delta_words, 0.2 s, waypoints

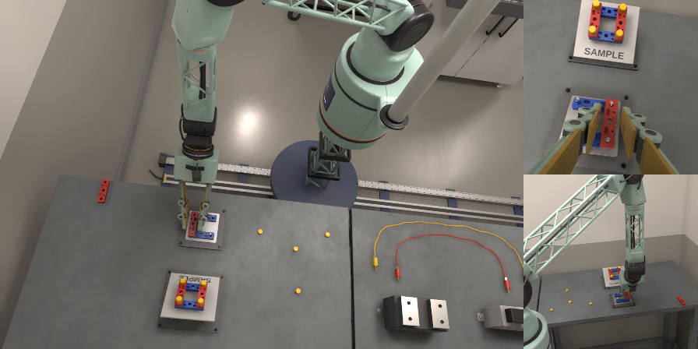R -82 1171 376, -5 80 -60, -100 0 9, 35. Base. Camera 1226, 11 90 42, 99 -12 0

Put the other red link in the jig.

R up 5 tipaway 0
